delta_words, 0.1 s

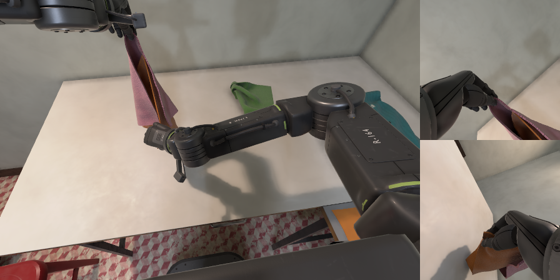R -151 475 333, -11 84 54, -95 -26 20, 0, tips 14 33 106, 18 44 106, 2 40 105, -11 38 102, -23 40 92. L -172 205 430, -2 91 42, 5 42 -91, 0, tips 12 -36 105, 19 -43 106, 2 -41 105, -10 -38 102, -23 -40 92. Base. Head -9 54. Camera 1402, 0 81 58, 100 0 0

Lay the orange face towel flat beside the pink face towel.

R right 0t504534481i498480490m502493495r500500500l500500500 L right 0t505465481i496521490m503509495r500500500l500499500 B500500500
